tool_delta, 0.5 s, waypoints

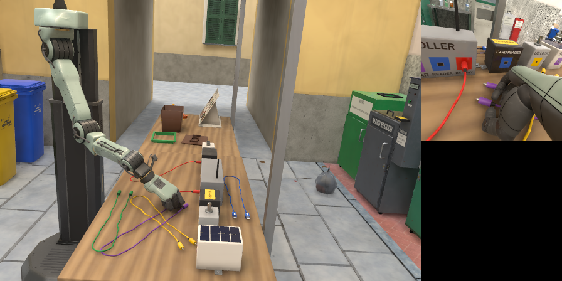R -111 699 1296, 24 91 33, 82 -1 -57, 9, tips 22 36 128, 23 77 130, 8 52 89, -14 48 79. Base. Camera 697, 2 29 96, 100 -7 0

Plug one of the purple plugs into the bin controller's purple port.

R509498507500500500499t500500500i500501500m500500500r500500500 B500500500
